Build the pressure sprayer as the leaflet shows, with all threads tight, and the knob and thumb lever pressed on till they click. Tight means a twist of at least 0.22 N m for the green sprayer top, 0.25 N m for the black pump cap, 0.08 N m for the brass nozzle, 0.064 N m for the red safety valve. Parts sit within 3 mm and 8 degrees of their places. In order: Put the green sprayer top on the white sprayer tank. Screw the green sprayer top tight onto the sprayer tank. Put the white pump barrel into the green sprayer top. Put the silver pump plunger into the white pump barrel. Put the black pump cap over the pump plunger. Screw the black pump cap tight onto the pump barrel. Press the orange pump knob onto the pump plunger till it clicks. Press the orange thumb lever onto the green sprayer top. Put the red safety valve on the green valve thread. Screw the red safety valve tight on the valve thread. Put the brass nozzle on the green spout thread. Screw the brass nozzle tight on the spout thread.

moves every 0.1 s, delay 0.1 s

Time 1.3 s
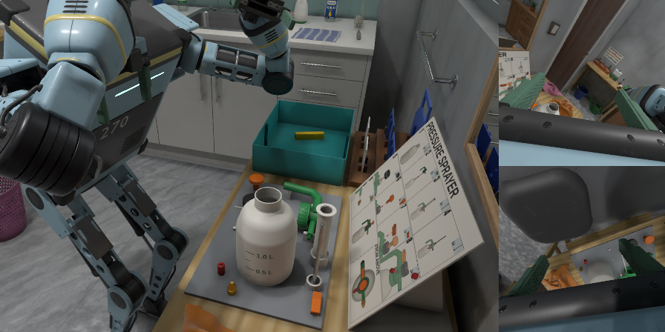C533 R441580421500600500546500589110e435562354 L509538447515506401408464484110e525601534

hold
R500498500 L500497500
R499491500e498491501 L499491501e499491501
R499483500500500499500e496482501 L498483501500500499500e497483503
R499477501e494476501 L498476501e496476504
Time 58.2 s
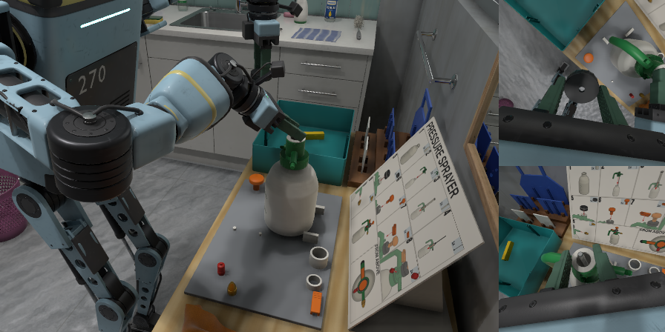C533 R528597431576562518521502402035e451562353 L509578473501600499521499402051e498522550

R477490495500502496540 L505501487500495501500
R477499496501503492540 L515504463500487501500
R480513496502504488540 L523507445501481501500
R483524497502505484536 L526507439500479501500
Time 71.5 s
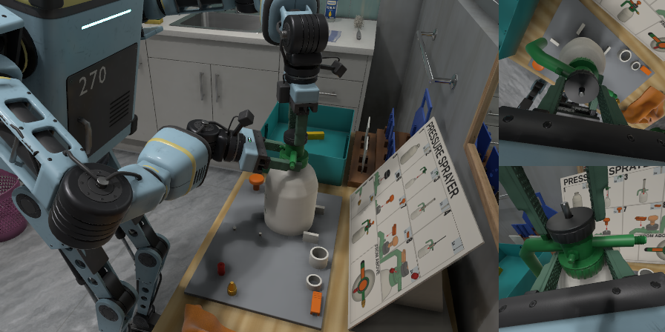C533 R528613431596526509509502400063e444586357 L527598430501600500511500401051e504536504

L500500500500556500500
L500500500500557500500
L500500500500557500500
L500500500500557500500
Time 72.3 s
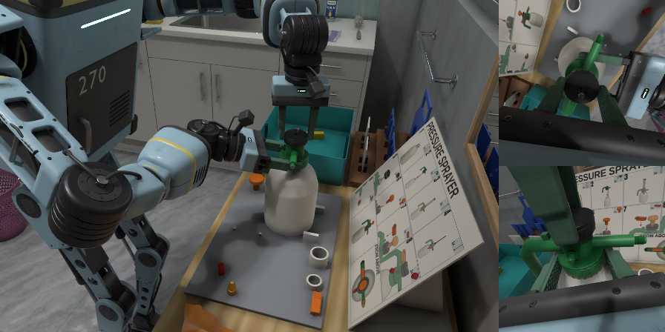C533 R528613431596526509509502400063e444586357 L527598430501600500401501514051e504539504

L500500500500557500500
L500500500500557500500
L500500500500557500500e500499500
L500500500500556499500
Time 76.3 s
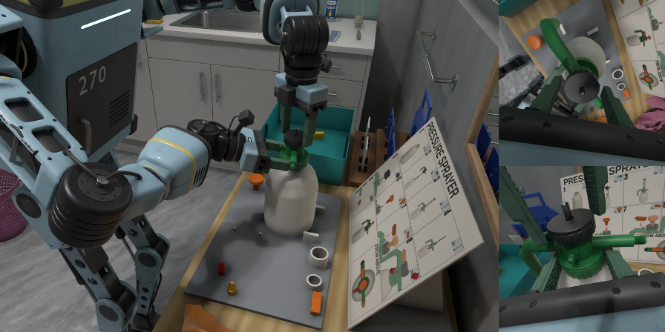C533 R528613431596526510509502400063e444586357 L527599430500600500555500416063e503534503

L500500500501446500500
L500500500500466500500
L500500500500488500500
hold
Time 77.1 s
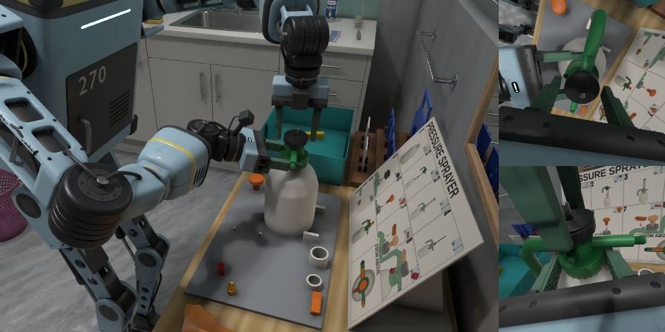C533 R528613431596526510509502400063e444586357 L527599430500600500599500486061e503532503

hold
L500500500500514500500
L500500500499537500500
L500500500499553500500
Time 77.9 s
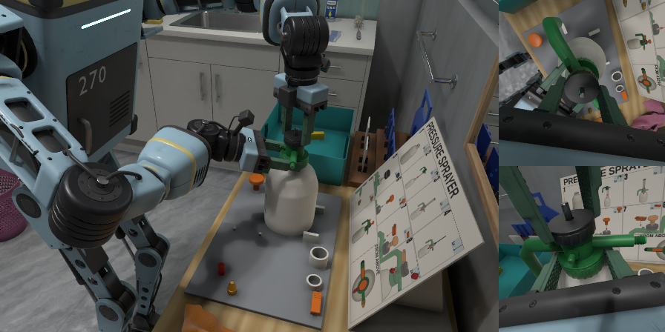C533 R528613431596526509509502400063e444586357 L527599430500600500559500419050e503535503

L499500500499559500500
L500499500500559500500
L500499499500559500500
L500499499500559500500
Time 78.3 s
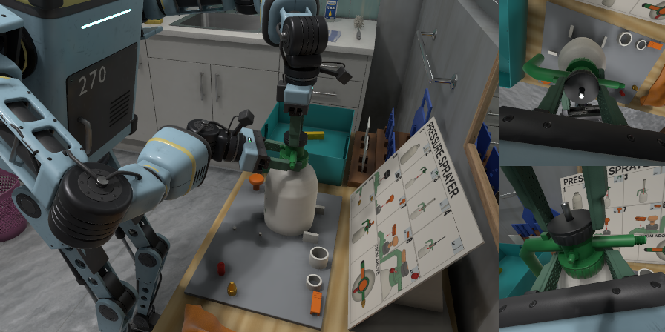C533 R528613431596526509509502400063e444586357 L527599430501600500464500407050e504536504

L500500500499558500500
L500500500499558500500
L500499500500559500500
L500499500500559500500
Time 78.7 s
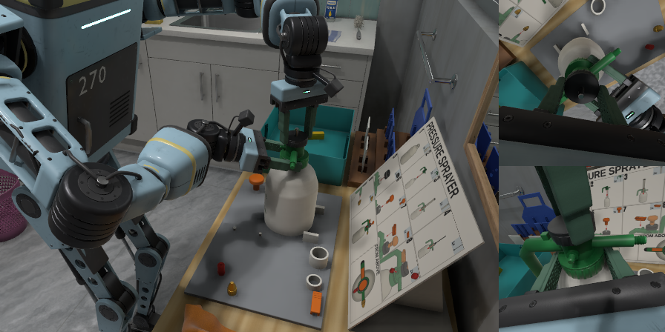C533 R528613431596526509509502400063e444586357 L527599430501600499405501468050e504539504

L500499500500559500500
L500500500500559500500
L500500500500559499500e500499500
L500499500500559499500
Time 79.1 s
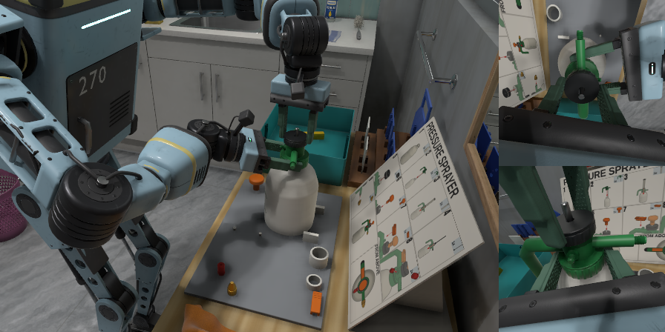C533 R528613431596526509509502400063e444586357 L527599430500600499415501553050e504541504

L500499500500559499500
R500501500500500501500 L500500500500559500500
L500499500500559500500
L500499500500554499500
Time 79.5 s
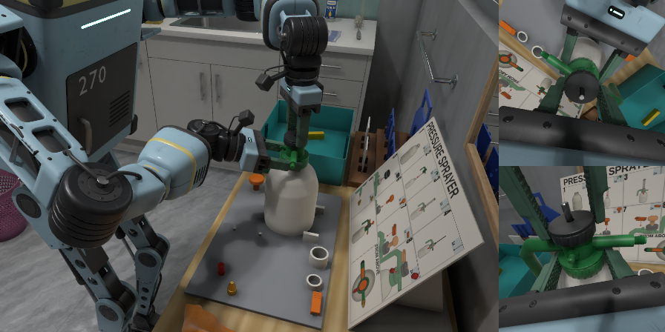C533 R528613431596526509509502400063e444586357 L527599430500600499488501599050e504541505

L499499500500544499500
L499499500500534500500
L500499499501526500500
L500499499501517500500
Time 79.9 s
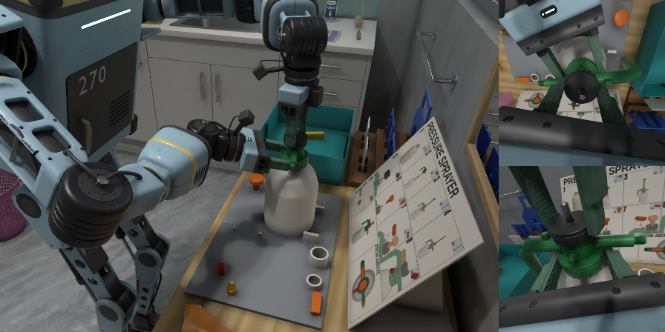C533 R528613431596526509509502400063e444586357 L527599430501600499548500588051e505542505

L500499500500508500500
hold
hold
hold
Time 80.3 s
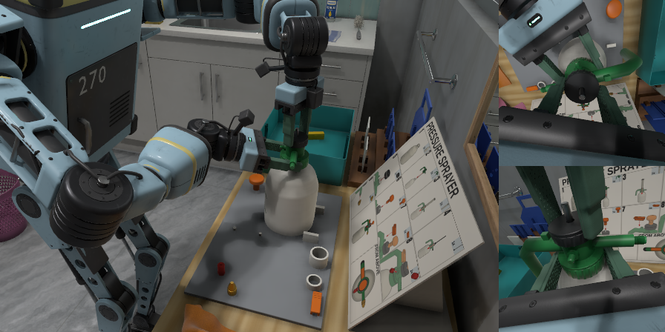C533 R528613431596526508508502400063e444586357 L527599430500600499564500577050e504543505

hold
hold
L499498500
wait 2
R500500500500499500523 L500498500500502500514
L500498500500502500513
hold
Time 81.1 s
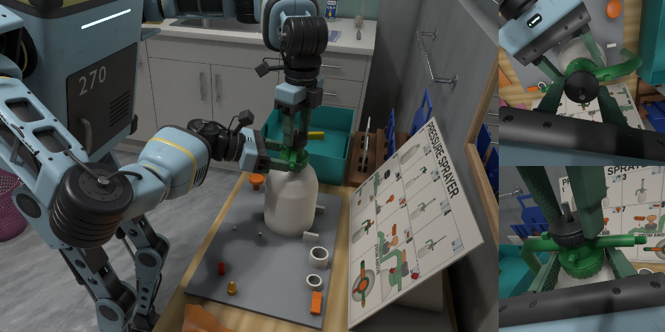C533 R528613431596526508508502400068e444586357 L527599430501600499565500576051e505543505

hold
R498499500 L499499500
R484495499 L498485501499500501500
R470492496500500501500 L496471503497501502500
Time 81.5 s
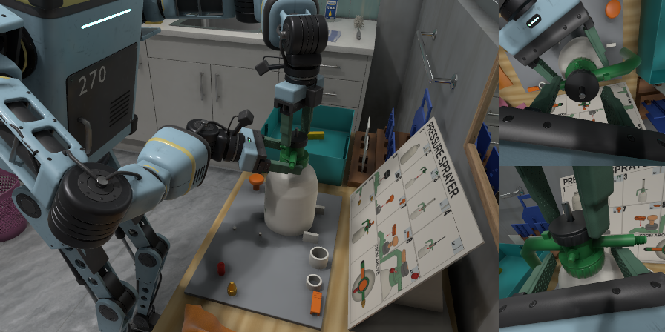C533 R528613431596526509509502400086e443586357 L526599430501600499565500576063e504542505

R466491490503501503500 L490472509491501506500
R471493482507503506460e484494479 L483482514484501511500
R482498471513506512460e481489474 L476493518477499517500
R492501459519509517460e476484470 L472499521471496522500e501534571
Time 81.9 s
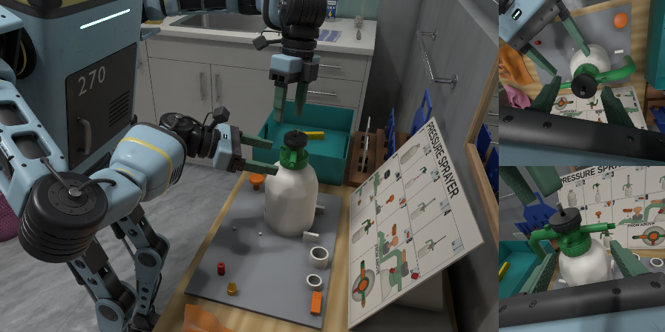C533 R513610425594532509506510401077e437585349 L521588434489598481565521573064e506541516

R499502447524513521466e473478468 L470502522467491526500e492543576
R502503441525516523500 L471501521467485528500
R503505439525519524500 L473501522471480528500
R502505439524521525500 L474501524475475527500
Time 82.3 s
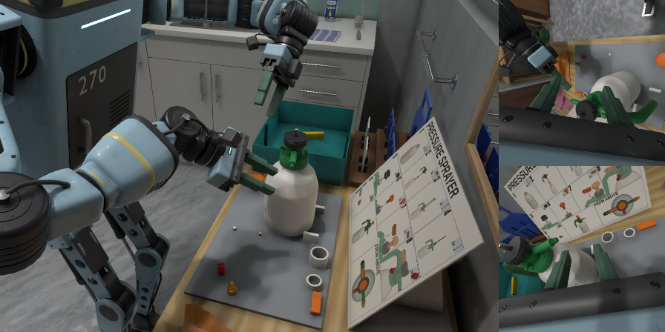C533 R513611402581558506477540411036e426577337 L508588443464568437536573558064e503557547

R502505440522523525500 L475504526480471527500
R502506442520525524500 L477508527485468529500
R504514451518527524500 L481515525489467531500
R507523462516529525500 L486523521492467532500
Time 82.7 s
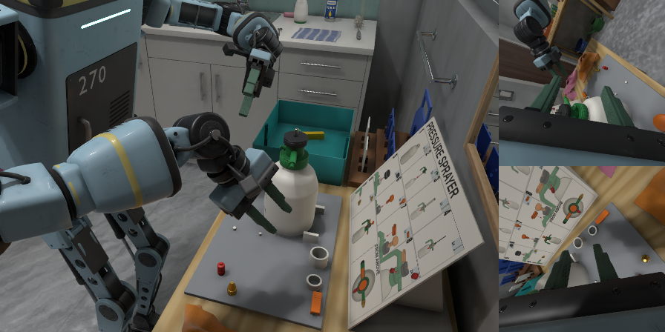C533 R514614376557582503433548443036e420568330 L498590454479534409479590539064e486570575

R512535477513530524500 L491529515493469533500
R515545489510530523500e540510528 L496533511493470534500
R515548498506529521500 L500533508493470533500
R515544501504526519500 L502530506492471530500
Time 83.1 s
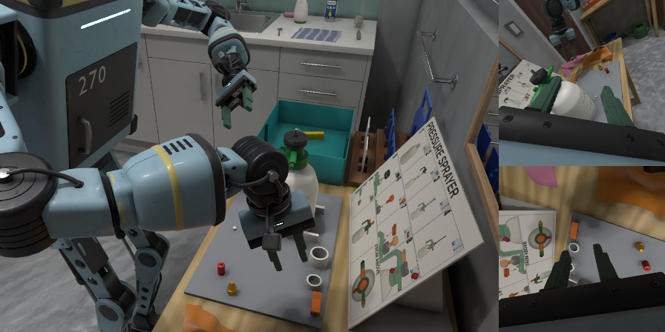C533 R519628367529596502406529482036e432570338 L495601460506522403431572512064e472572587

R512539503502523516500 L502527505491473527500e486526499
R510534502500520513500 L502526505492474525500e486528497
R509526502499516510500 L502525505494474524500
R505515501500508506500 L502529506497472525500
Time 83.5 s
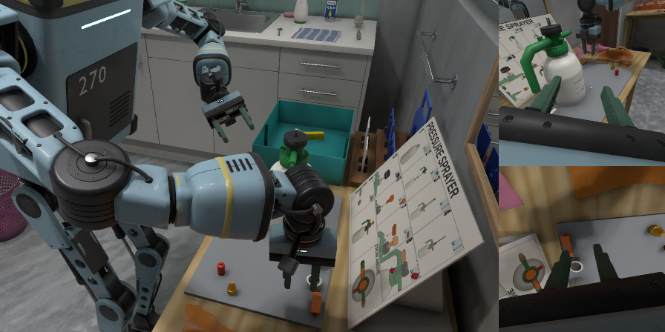C533 R525646368502600500402502521036e448575355 L496615463540520411411531467064e467581586

R501505500500502502500 L502535508502470527500
L500539509510471527500
R500500499 L497541510515473526500
L496542511518475525500
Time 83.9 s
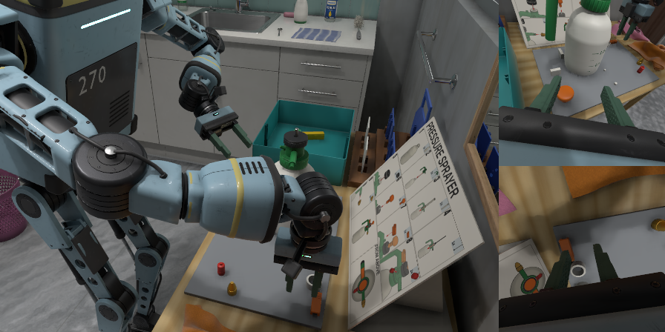C533 R525649368499600500403499525036e452576361 L496630466561546436427502432063e467592580

L496535510517479522500
L498518505510488513500
L499505501
L501500501501500500500
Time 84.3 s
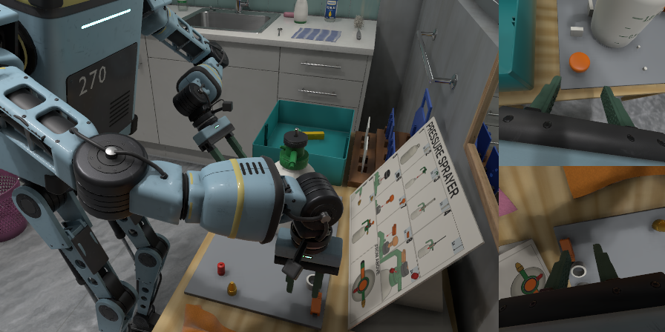C533 R526649368499600500403499525036e452576361 L495642469559571462446499416063e471601568

hold
hold
L500500499
hold
hold
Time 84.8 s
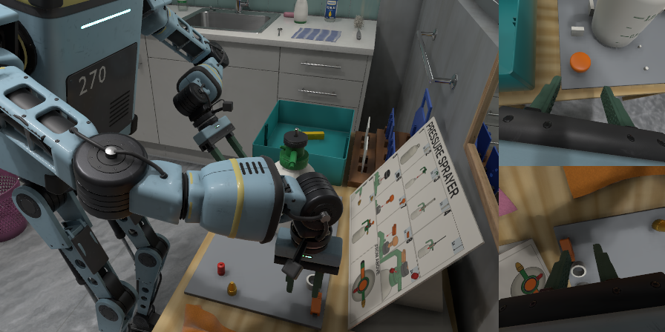C533 R526649368499600500403499525036e452576361 L495642470559571462446500416063e471601568

R499500501
hold
hold
hold
B505500500
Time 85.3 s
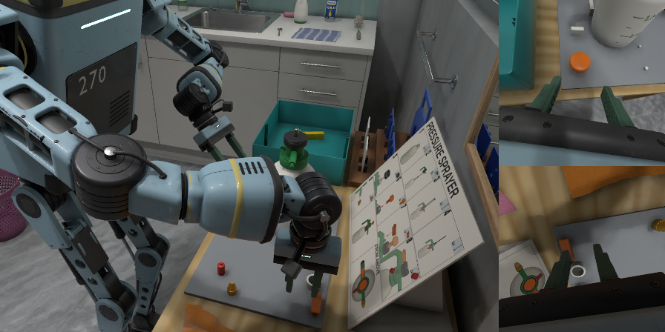C533 R525649368499600500403499525036e452576361 L495642469559571462446500416063e471601567

B515500500
B523500500
B519500500
hold
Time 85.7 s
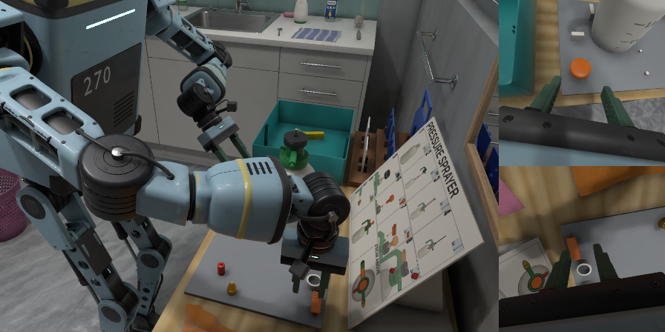C533 R530648367499600500403499525036e457576359 L500642468559571462446500416063e476601566

hold
hold
hold
hold
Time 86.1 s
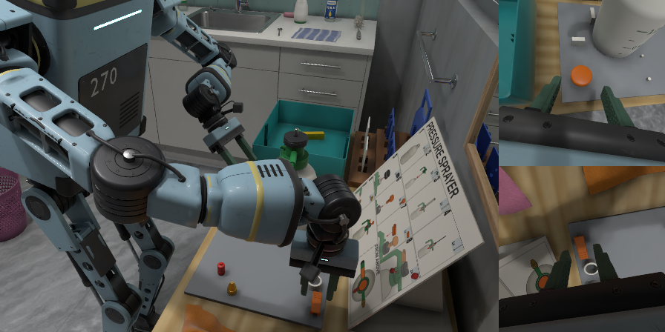C533 R532648367499600500403499525036e459576359 L501642467559571462446500416063e478601565

hold
hold
hold
hold
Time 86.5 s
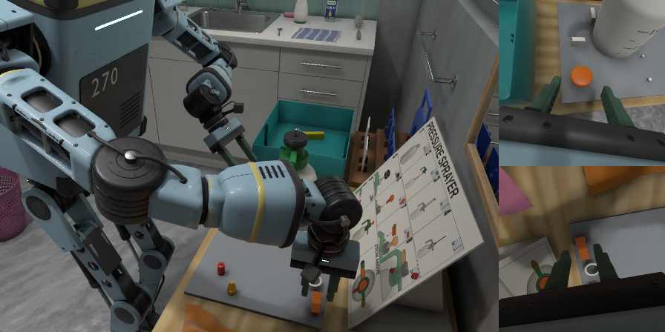C533 R533649366499600500403499525036e459576359 L502642467559571462446500416063e478601565

hold
R501512499 L509511495
R501523499500501499500 L517521490
R500526500 L518523488
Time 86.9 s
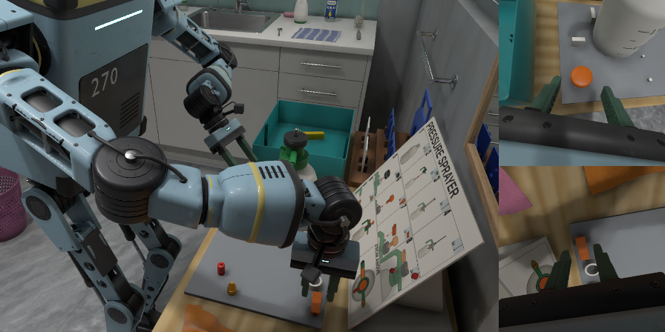C533 R533649366499600500403499525036e459577360 L502643467559571462446500416063e478601565

R501518499 L515517490499500499500
R500510500 L509510495
hold
hold
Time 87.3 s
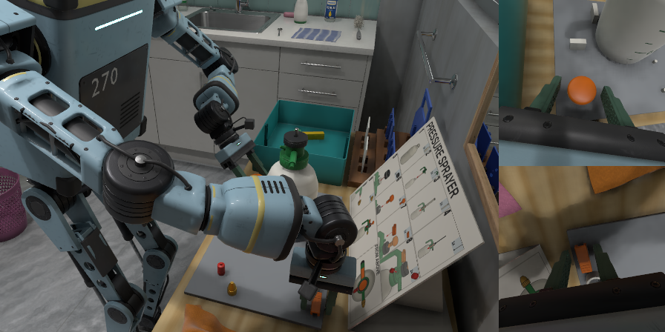C533 R533659366499600500403499526036e460581363 L510652462559571461446500416063e479603561

R500500500500500500471 L499500500500500500465
L500500500
hold
hold
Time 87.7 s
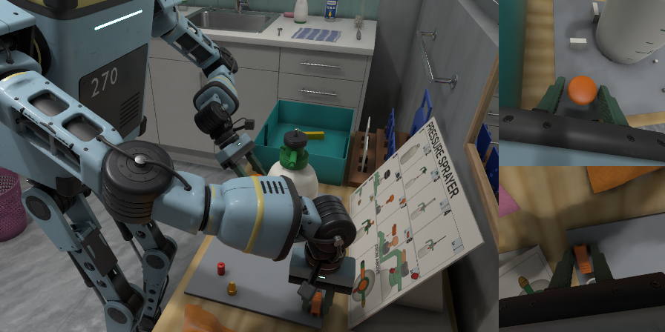C533 R533659366500600500403500526021e460581363 L510652462559571461446500416045e479604561

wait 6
L500501500
hold
hold
R498483501 L500483499497500499500
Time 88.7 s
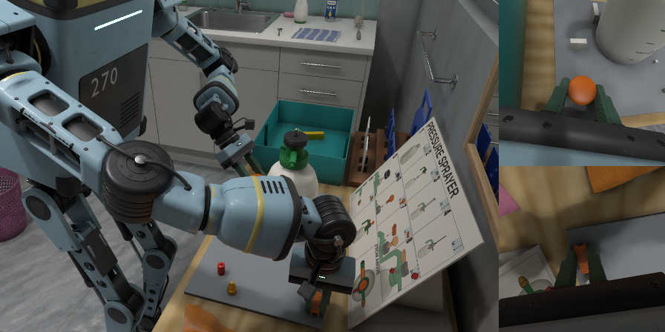C533 R533659366500600500403500526017e460581363 L510652462559570461446500416040e479603561

R495465503 L501464498493501497500
R490456507 L502454497485503492500
R483458513500499500500 L502456497478506488500
R478459517500498500500e486485474 L503458496473510486500e486482533
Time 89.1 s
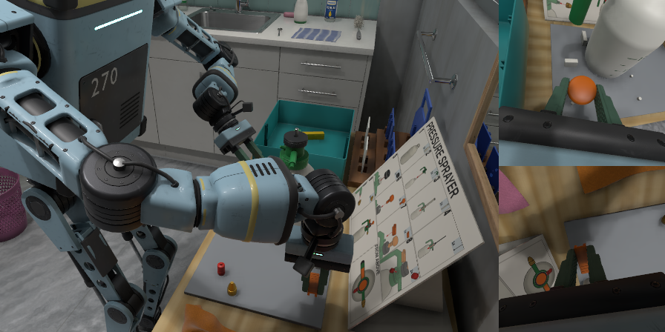C533 R530645369500600500403500526017e456577355 L510637461563558449443491419040e479600565

R475461518500498501500e487484477 L502458495470514486500
R476466517 L500463496475517488500
R479472515501499501500 L498469498483519490500
R482474514 L498471498488519492500
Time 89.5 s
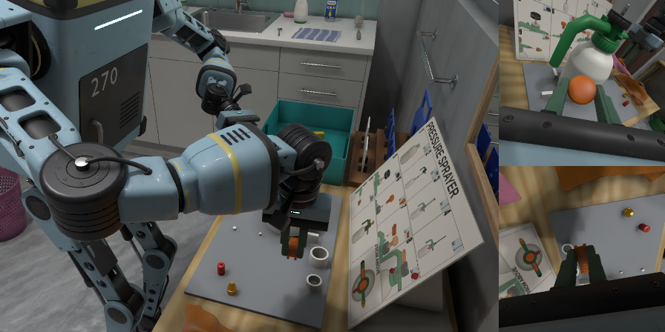C533 R519629376500600499403500523017e450571345 L511620460557522421424476439040e472593578

R483475513500499501500 L498472498490519493500
R479470516500498501500 L499470499496524494500
R473462520 L502468501504529494500e507486505
R474463520500498500500 L506470503510526495500e521475503
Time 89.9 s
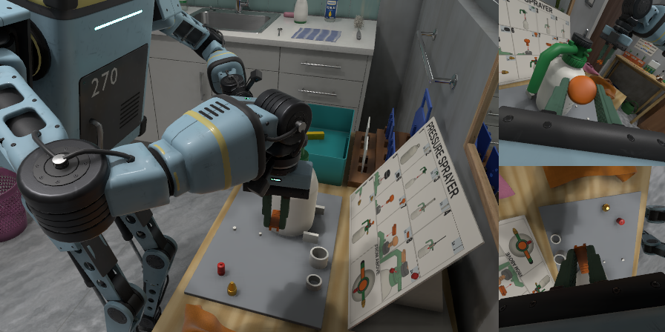C533 R511616382500600499402500521017e447568341 L510607460528509405407480470040e467590583

R480472515 L510482504515516497500e526469501
R484478512501499501500 L513490505517509498500e523471499
R485478511501499501500e500485496 L514491506517507498500e519479496
R483477512e500479495 L518492506521503498500e521482492
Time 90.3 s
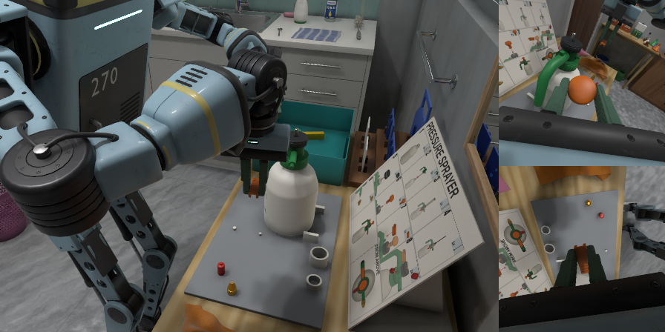C533 R502604389500600500402500520017e446563339 L515599461507530405401489489040e477579584

R481474514500499500500e500475496 L524493506526498498500
R484475513500498500500e500474497 L527490502527493498500
R490487507e500484499 L523488489524489498500
L517483473518487498500
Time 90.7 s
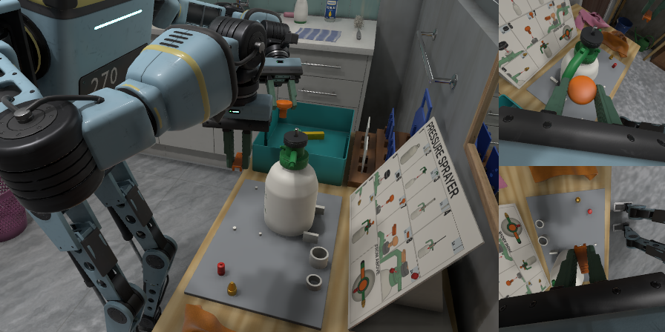C533 R495594394500600499402500517017e446553337 L525595463512562422402496482040e487571578

L509476457510486499500
L502475447504487500500
L498477446501489500500
L497482451500490500500
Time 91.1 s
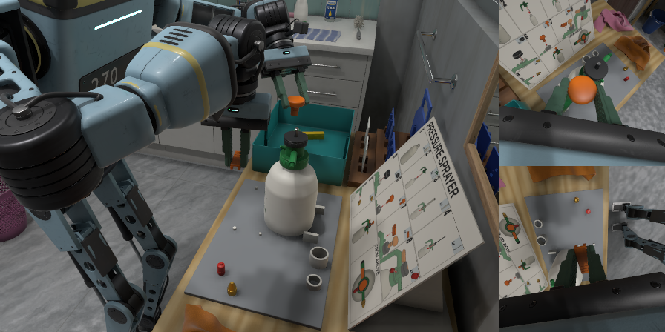C533 R495593394499600500402499517017e446552337 L528586443526571435407501463040e503570556

L497492461500492500500
L498500474500495500500
L500502488
L500501497
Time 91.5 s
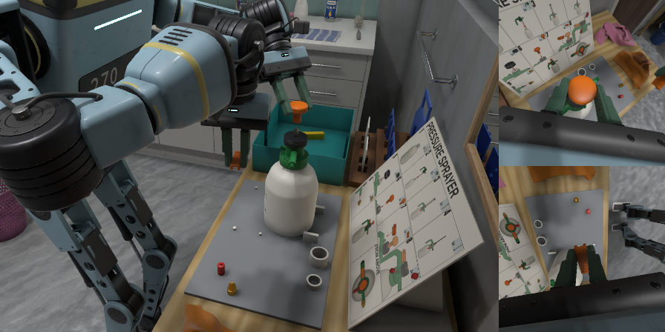C533 R495593394500600500402500517017e446552337 L527583429533572438411501454040e510569537

hold
hold
L500500500499500500500
L500501500
L501503500498500500500
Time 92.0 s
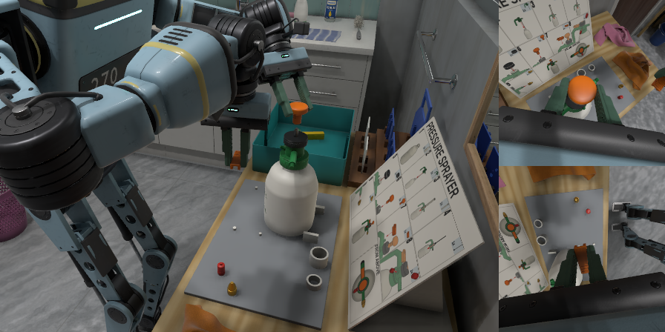C533 R495593394500600500402500517017e446552337 L527583429533571438411501454040e510570536

L501505500
L500505500
L500505500
L500506500
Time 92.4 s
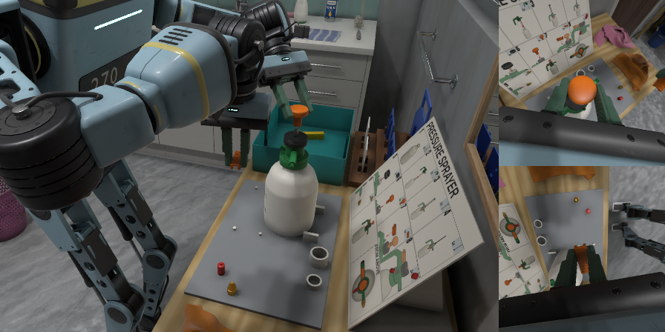C533 R495593394500600500402500517017e446552337 L528584428533570437411500454040e509571537

L500506500
L500505500
L500505500
L500505500
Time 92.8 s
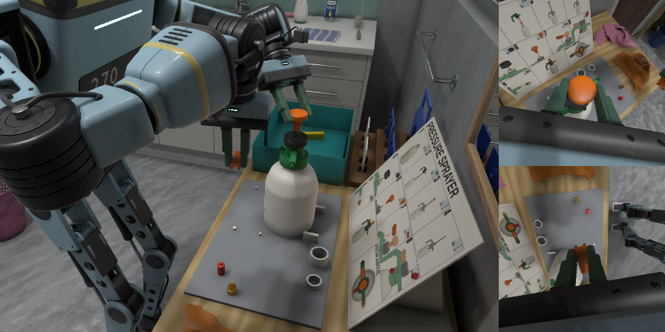C533 R495593394500600500402500517017e446552337 L527587428533570437411500454040e508573537

L500506500
L500506500
L500505500
L500504500
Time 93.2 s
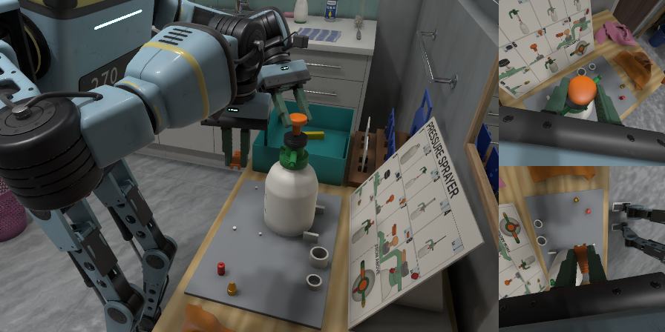C533 R495593394500600500402500517017e446552337 L527589428533570437411500454040e508574537

L500504500
L500500500
hold
hold
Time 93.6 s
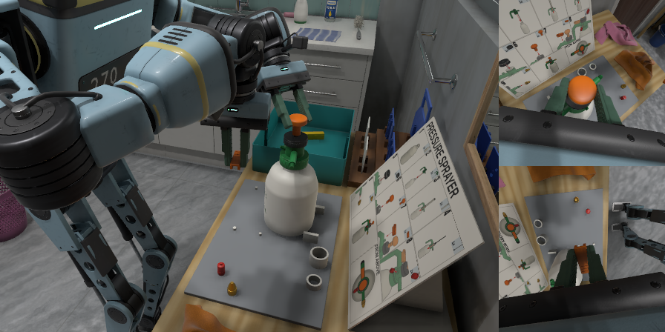C533 R495593394500600500402500517017e446552337 L528590429533570437411500454040e508574538

hold
hold
hold
L500500500500500500523
hold
